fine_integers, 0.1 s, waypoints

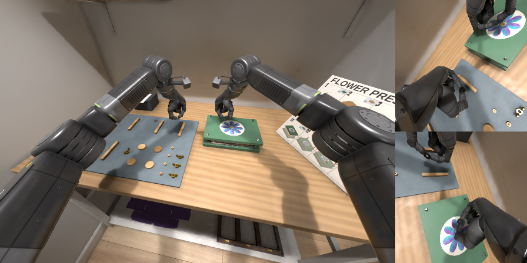R 657 -117 99, -25 -15 -96, 83 48 -29, 5, tips 17 32 107, 18 59 108, 6 45 65, -10 42 58, -22 41 52. L 657 92 98, -25 14 -96, -83 48 29, 6, tips 18 -32 106, 18 -61 108, 6 -45 64, -10 -42 58, -22 -41 52. Base. Head 0 30. Camera 182 0 434, 76 0 -65, 0 -100 0
65709,-11666,9910,-14839,-25730,3861,502,1738,3163,10689,1825,5867,10776,633,4463,6453,-1038,4194,5759,-2171,4131,5242,65696,9247,9822,14890,-25699,-3800,586,1784,-3172,10639,1846,-6063,10845,622,-4453,6425,-969,-4159,5764,-2182,-4139,5196,0,0,0,12,5165

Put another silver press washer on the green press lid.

65508,-11423,10075,-14891,-25746,3755,0,1685,3324,10540,1894,5396,10525,633,4472,6456,-1053,4209,5728,-2110,4050,5223,65490,9485,9933,14817,-25842,-3636,220,1778,-3327,10486,1865,-5649,10625,623,-4461,6427,-1069,-4259,5764,-2107,-4013,5316,2026,-1310,-449,-30,5174
